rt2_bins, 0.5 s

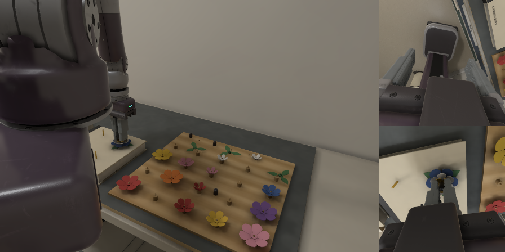R 437 -306 82, 0 0 -100, -78 -63 0, 11. L 347 31 277, 0 0 -100, 0 -100 0, 94. Base. Camera -285 -218 469, 82 -36 -44, -39 -92 4

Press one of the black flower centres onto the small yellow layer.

0 129 128 135 128 128 128 255 129 127 128 128 128 128 0 128 128 128
